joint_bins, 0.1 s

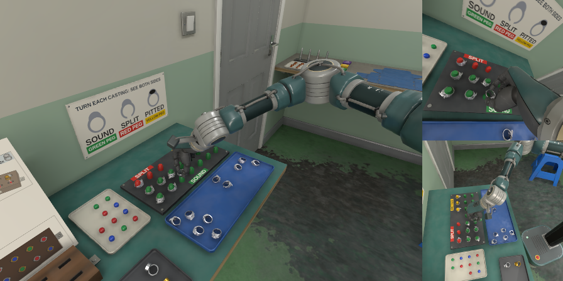R joints 90 44 -107 92 50 -62 94, 652 -188 56, 6 13 -99, 89 -46 0, 10, tips 15 28 125, 15 64 125, 6 43 72, -10 41 64, -21 40 58. Torso joints 668. Base. Camera 322 292 550, 35 -76 -55, -90 -43 1

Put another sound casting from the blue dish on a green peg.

126 128 128 127 127 129 129 0 128 128 128 128 128 128 128 128 128 128 128 128 128 128 128 128 128 128 128
